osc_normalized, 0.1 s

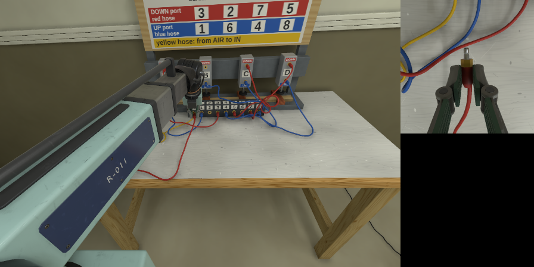R 710 -177 125, 33 1 -95, -1 -100 -1, 14. Base. Camera 27 -236 563, 78 4 -62, 2 -100 -5

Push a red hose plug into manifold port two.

[0.133, -0.098, -0.036, -0.004, -0.003, 0.000, 1.00, 0.000, 0.000, 0.000]
